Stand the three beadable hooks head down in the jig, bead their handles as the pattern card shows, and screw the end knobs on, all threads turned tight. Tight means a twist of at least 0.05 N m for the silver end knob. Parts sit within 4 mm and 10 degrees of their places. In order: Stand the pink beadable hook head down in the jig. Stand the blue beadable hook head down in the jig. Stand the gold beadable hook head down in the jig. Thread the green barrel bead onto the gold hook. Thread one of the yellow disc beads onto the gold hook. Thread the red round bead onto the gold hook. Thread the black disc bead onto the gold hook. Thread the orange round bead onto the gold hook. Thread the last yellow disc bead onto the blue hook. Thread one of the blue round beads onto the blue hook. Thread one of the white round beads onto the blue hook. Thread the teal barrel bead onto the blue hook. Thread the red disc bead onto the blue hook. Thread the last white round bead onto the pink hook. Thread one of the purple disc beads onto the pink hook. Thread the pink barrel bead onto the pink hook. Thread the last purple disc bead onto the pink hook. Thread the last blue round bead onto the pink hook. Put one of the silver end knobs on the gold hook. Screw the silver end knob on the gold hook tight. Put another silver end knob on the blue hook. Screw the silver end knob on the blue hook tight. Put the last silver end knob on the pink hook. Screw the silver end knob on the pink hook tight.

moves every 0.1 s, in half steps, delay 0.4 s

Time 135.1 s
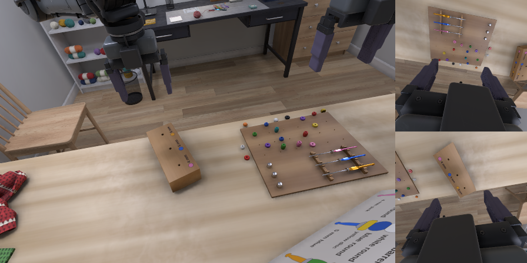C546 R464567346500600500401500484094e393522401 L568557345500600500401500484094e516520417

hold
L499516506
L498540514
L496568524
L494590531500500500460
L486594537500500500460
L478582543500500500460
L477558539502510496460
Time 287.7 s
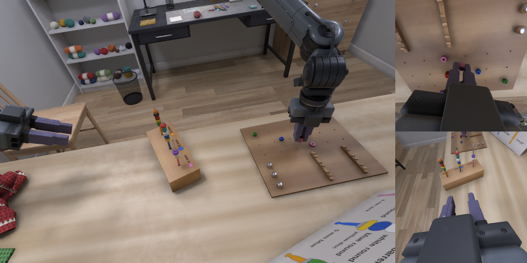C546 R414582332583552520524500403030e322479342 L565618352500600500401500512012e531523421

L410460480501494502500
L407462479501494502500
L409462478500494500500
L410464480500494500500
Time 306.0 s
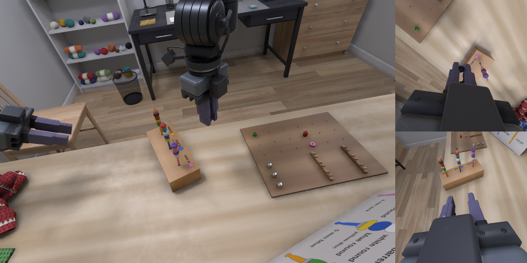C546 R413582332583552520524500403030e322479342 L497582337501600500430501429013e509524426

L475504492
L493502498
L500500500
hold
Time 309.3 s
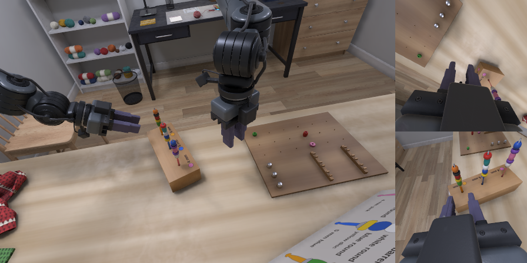C546 R448602358583552520524500403030e342506351 L516597332499600500420500440026e513525418

L542536502
L522518503
hold
hold
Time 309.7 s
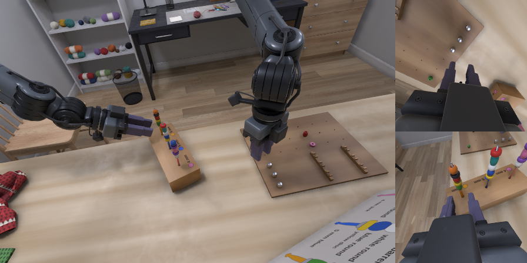C546 R453607359583552520524500403030e348511352 L534613332500600500420500441026e524525413

hold
L500500500
hold
R504504502 L500508500
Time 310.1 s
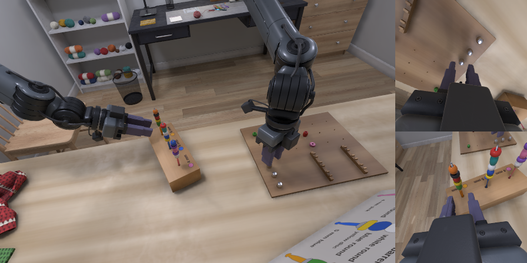C546 R453606359583552520524500403030e347511352 L540618333500600500419500441026e528524411

R515510503 L499524498
R525514506 L502534499
R529516508 L502534499
R526516507 L502524499
R522516505 L500512500
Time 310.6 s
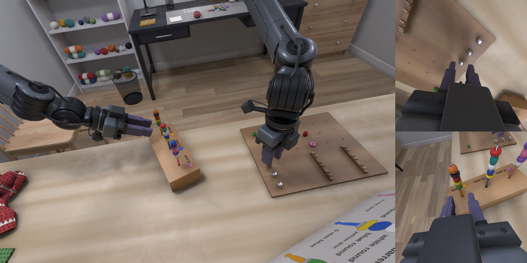C546 R453607359583552520524500403030e348511352 L540618333500600500420500441026e528524411

R517510505 L500502500499500498500
R508504504
hold
hold
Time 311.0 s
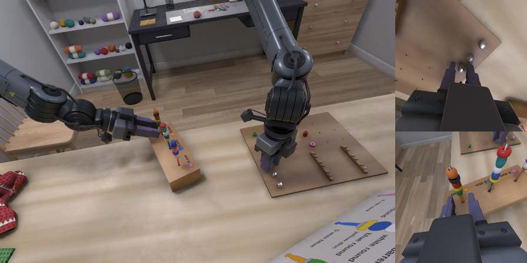C546 R459610361583552520524500403030e353514353 L540625332500600500419500441026e529524407

R500500500500500500470 L500500500500500500474
hold
hold
hold
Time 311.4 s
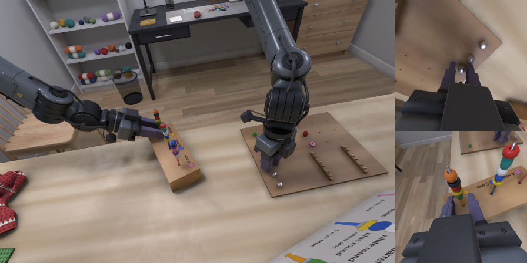C546 R461612361583552520524500403030e356516354 L540625332500600500419500441026e530524408

hold
R498502501
hold
hold
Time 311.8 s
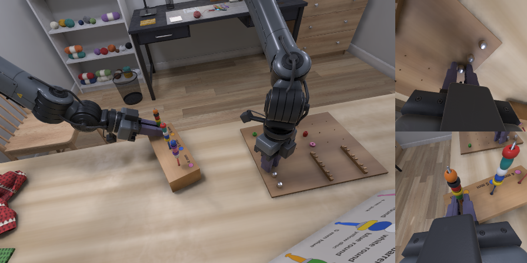C546 R461612361583552520524500403006e356516354 L540625332500600500419500441014e530524408

L500476500
L496448501500496500500
L485426507501490502500
L469416512501484502500
L448422521500480500500
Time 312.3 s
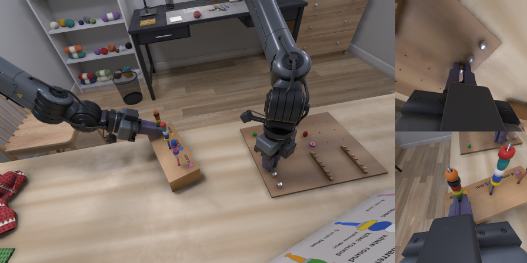C546 R461612361583552520524500403005e356516354 L540625332500600500419500441013e530524408

L428436529502480499500
L415448532503480500500
L411454533501480502500
L409458534500480500500
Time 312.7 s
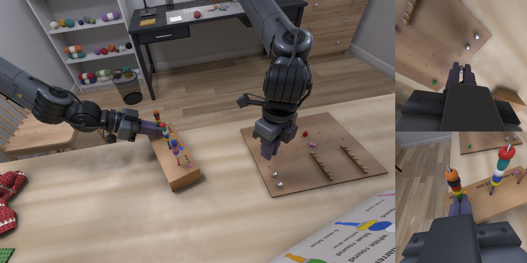C546 R461612361583552520524500403005e356516354 L536610333500600499424499435013e523525415

L409458534500480500500
L409458534500480500500
L409458534501480502500
L409460534501480502500
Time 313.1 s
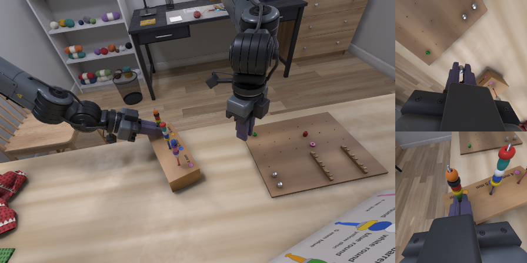C546 R461612361583552520524500403005e356516354 L519598340500600500434500424013e512524426

L407464533501480502500
L405472532500480500500
L404482533500480500500
L402494534500482503500
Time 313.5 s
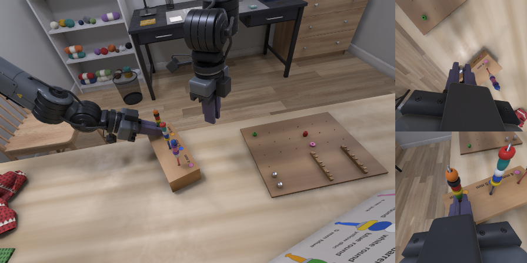C546 R461612361583552520524500403005e356516353 L499588347500600500447500415013e514522435

L405504535500482503500
L426506529501486502500
L451506519501492502500
L472504510
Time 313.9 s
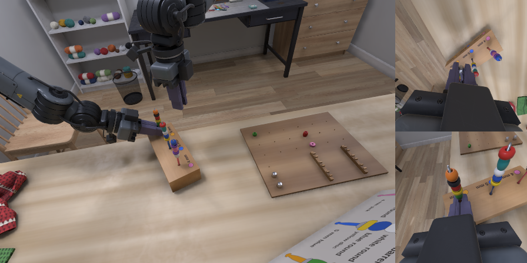C546 R461612361583552520524500403005e356516353 L478582355501600500461500408013e524522432

hold
L500500500500500500500
L500500500
hold
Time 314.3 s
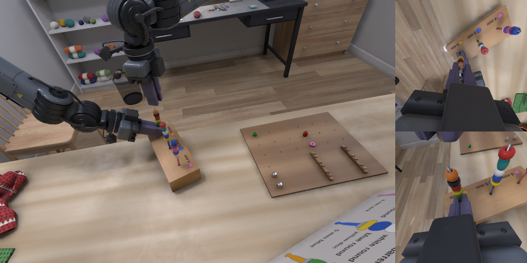C546 R461612361583552520524500403005e356516354 L462583361500600500471500404013e526523425

L500502500
L497512500
L497522500
L497520500
L498516501
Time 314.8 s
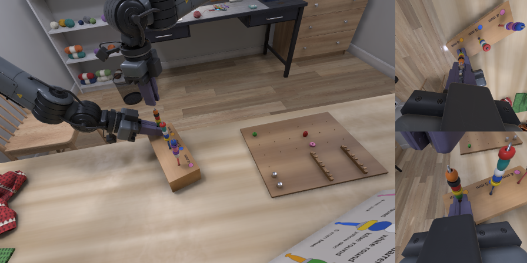C546 R461612361583552520524500403005e356516354 L461583361500600500471500404013e526523424

L500514500
L502512499
hold
hold
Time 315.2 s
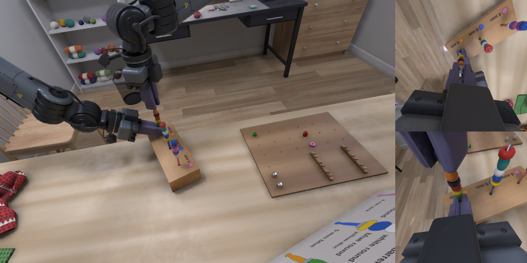C546 R461612361583552520524500403005e356516354 L460587361500600500471500404013e526524423

hold
L498500501500544500500
L498500501500588500500
L500500500500604500500
L498500501500604500500
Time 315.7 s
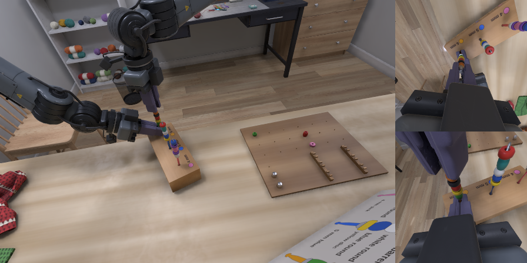C546 R461612361583552520524500403005e356516353 L460589361500600500471500404013e525524423

L498500501500604500500e484504492
L499500498500604500500
L499500498500604500500
L500500500500604500500
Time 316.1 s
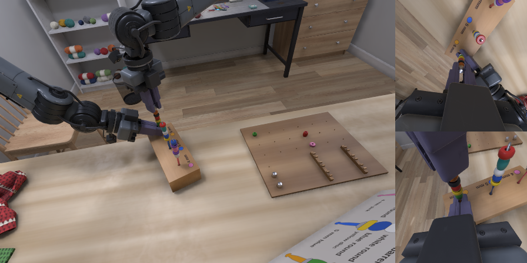C546 R461612361583552520524500403005e356516353 L460589361500600500426500433013e525524423

L500500500500604500500
L498500501500604500500
L497500500500604500500
L499500498500602500500
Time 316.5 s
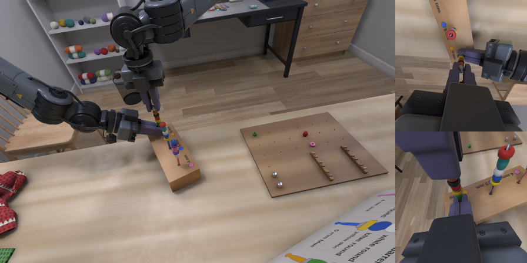C546 R461612361583552520524500403005e356516354 L460589361500600500400500506013e522524421

L500500500500602500500e496502488
L500500500500604500500e502502496
L498500501498604501500e504500499
L497500500498604501500e503502498
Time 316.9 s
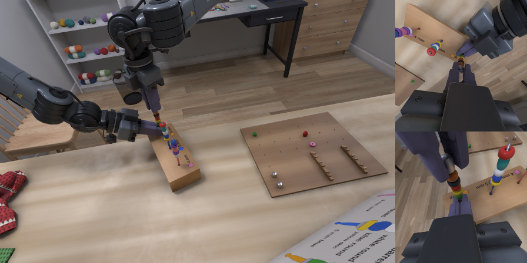C546 R461612361583551520523500403005e356516354 L460589361500600500436500577013e518525418

L500500500499604498500e503500498
L500500500499604498500e503500500
L500500500500604500500e504500499
L500500500500606500500e502500499
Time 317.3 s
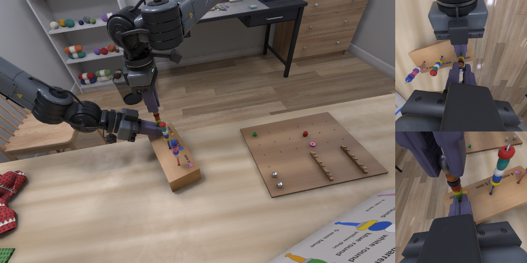C546 R461612361583552520524500403005e356516354 L460589361500600500510500600013e517525417

L497500500498606501500e503500498
L500500500498604501500e502502499
L498500501500604500500e503500500
L499500498499604498500e503500498
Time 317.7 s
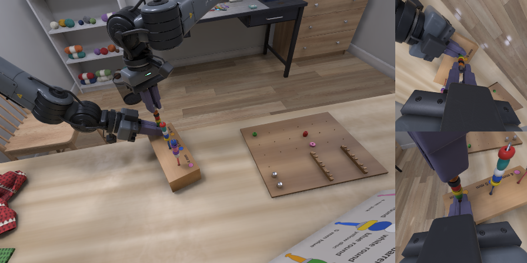C546 R461612361583552520524500403005e356516354 L460589361500600500578500562013e517525417

L499500498498604501500e503500498
L500500500498604501500e500500500
L498500501500604500500e503500498
L500500500500606500500e499498498
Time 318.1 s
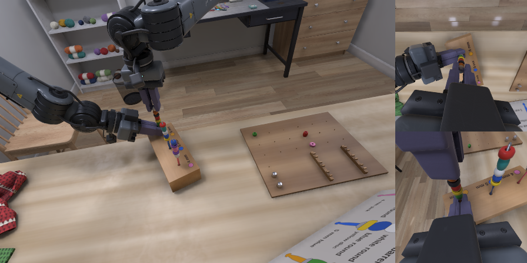C546 R461612361583552520524500403005e356516354 L460589361500600500599500486013e517525417

L498500501500606500500e497500492
L500500500500598500510e494502492
L498500501500560500500
L500500500500520500500
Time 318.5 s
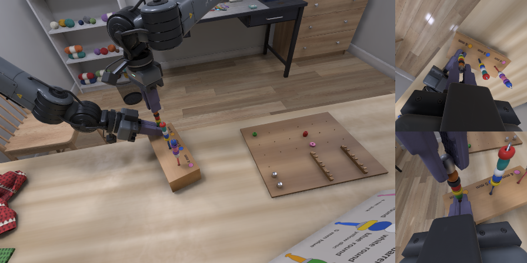C546 R461612361583552520523500403005e356516354 L460589361500600500559500419013e517526417

hold
L500500500500492500500
L498500501500452500500
L498500501500412500500
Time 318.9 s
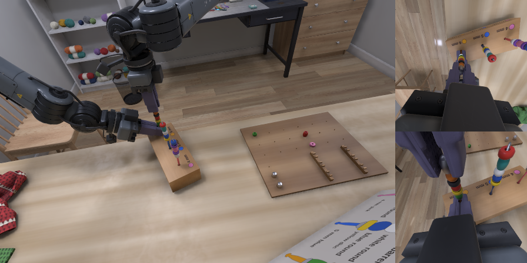C546 R461612361583552520524500403005e356516354 L460589361500600500497500400014e517526415

L500502503501396502500
L500500500501392502500
L500498500500392500500
L500500500500392500500
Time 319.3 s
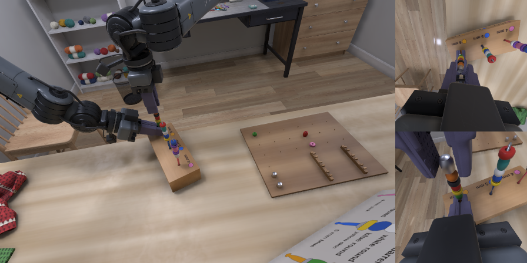C546 R461612361583552520524500403005e356516354 L460589361500600500511500401023e517525416

L500500500500392500500
L500500500500392500500
L500500500500392500500
L500500500500394500500
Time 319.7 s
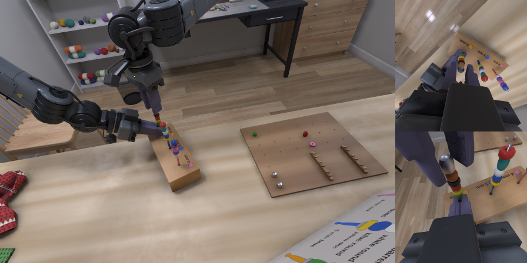C546 R461612361583552520524500403005e356516354 L460589361500600501580500440023e520525420

L500500500499394498500
L498500501499392498500
L500500500500392500500
L501500502500392500500
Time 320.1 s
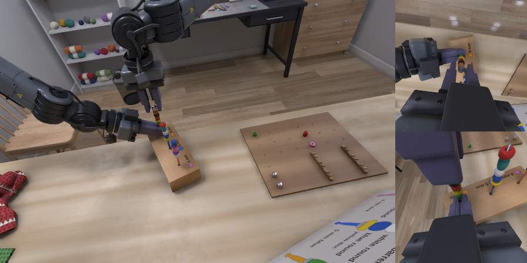C546 R461612361583552520524500403005e356516354 L460589361500600501598500520023e523524423

L500500500500392500500
L500500500500392500500
L498500501500394500500
L498500501500394500500
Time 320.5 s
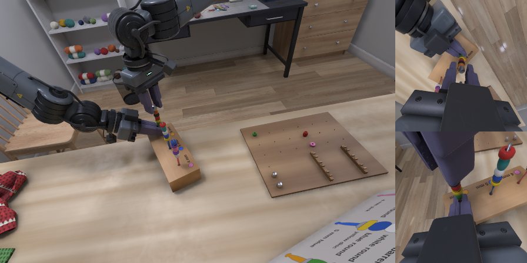C546 R461612361583552520524500403005e356516354 L460589361500600500552500586023e525523423

L500500500500392500500
L500500500500392500500e490506485
L500500500500392500500
L498500501500392500500
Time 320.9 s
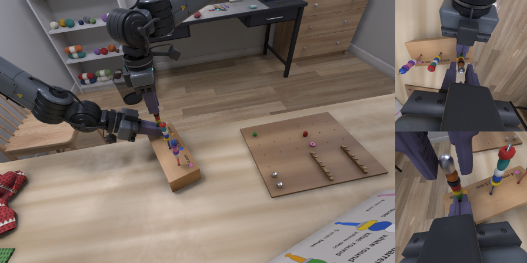C546 R461612361583552520524500403005e356516354 L460589361500600500471500596023e526523422

L500500500500392500500
L500500500500394500500
L501500502500392500500
L498500501501400502500
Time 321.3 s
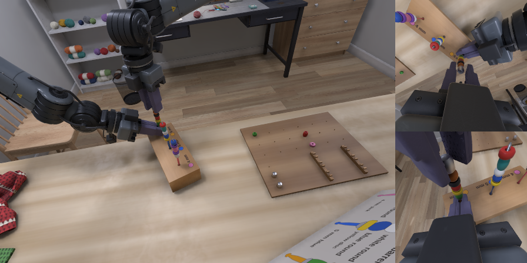C546 R461612361583552520524500403005e356516354 L460589361500600500410500543023e524524419

L500502500501440502500
L500502500502480499500
L500500500
L500500500500500500477
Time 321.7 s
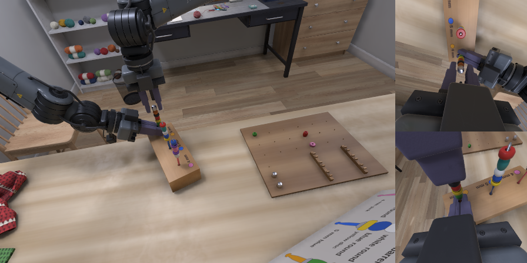C546 R461612361583552520524500403005e356516354 L460589361500600499408500462023e521525416

hold
hold
hold
hold
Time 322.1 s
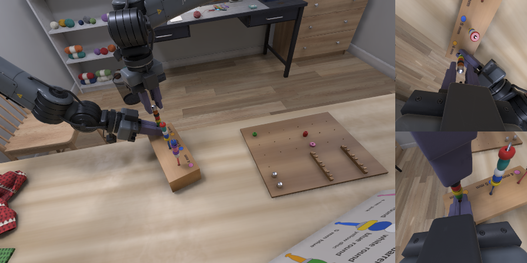C546 R461612361583552520524500403005e356516354 L460589361500600500421500438023e519525415

hold
hold
hold
L500500500499548498500
